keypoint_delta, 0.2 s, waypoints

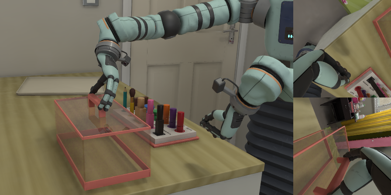R -111 241 811, -44 87 -22, 44 0 -90, 81, tips 15 -15 100, 18 94 102, 3 93 104. L 149 280 786, -53 25 81, -16 -97 19, 0, tips 10 -33 104, 18 -38 104, 3 -42 105. Base. Camera 1195, 1 27 96, 100 -4 0

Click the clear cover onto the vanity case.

R506452508499500499499499499t496505501i499490503m500495501 L500500500500499500500499500t501497499i500498500m500501499 B500500500
